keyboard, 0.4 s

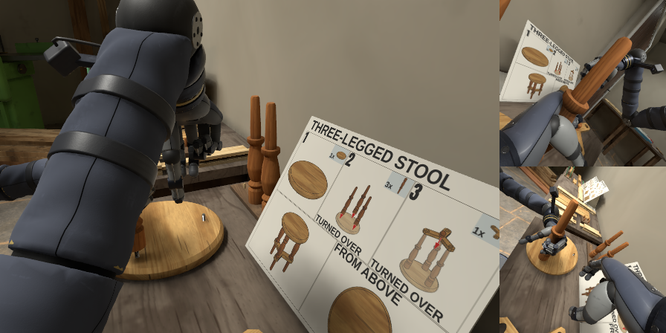R -95 195 444, 0 100 0, -1 0 100, 60, tips 15 9 124, 24 84 126, 6 84 125, -10 40 66, -22 39 60. L -216 260 502, 1 11 -99, -99 16 0, 45, tips -6 27 111, 20 -35 73, 6 -31 77, -8 -25 78, -19 -32 99. Base. Camera 437, -1 37 93, 100 2 0

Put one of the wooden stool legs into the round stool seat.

R> x1 L> d1 f5 w2 z5 thumb 17 3 -1
